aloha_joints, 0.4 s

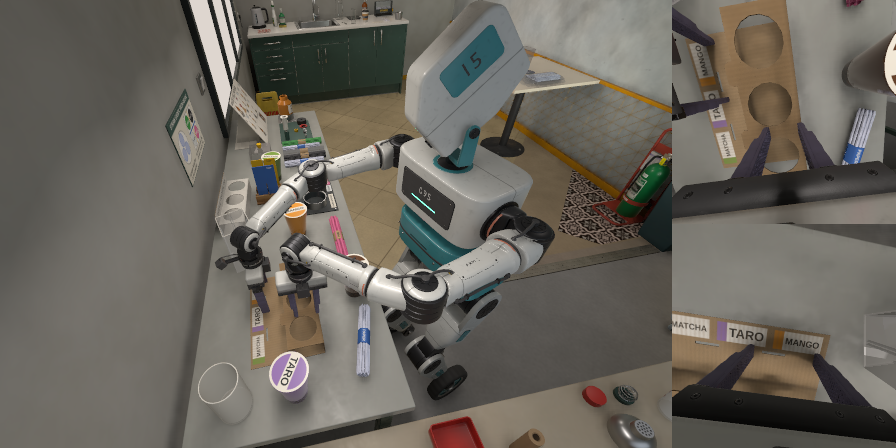R joints 86 13 -97 43 -87 82 -135, 620 -157 14, 0 0 -100, -25 -97 0, 108. L joints 92 6 -94 66 93 -87 -45, 529 2 74, 2 -1 -100, -96 26 -2, 50. Torso joints 328. Base. Camera 644 498 862, -31 -67 -68, -89 46 -5
[1.613, 0.104, -1.645, 1.157, 1.625, -1.510, -0.787, 0.39, 1.506, 0.223, -1.688, 0.750, -1.513, 1.439, -2.362, 0.85, 0.328, 0.000, 0.000, 0.000]

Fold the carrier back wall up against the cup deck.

[1.603, 0.114, -1.652, 1.186, 1.615, -1.497, -0.767, 0.39, 1.551, 0.177, -1.679, 0.622, -1.527, 1.441, -2.433, 0.87, 0.327, 0.000, 0.000, 0.000]
